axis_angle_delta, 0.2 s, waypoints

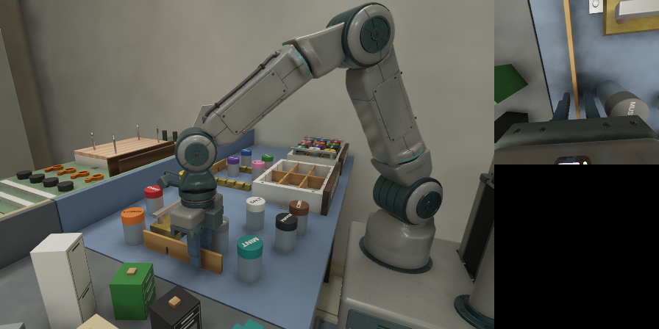R 443 305 28, 0 0 -100, -2 -100 0, 25. Base. Camera 181 673 363, 38 -87 -30, -91 -41 2

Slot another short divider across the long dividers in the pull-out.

position: 0.0 0.0 -0.1; rotation: 0.45 -0.86 0.25 0.2; gripper: 0.0
base: 0.0 0.0 0.0
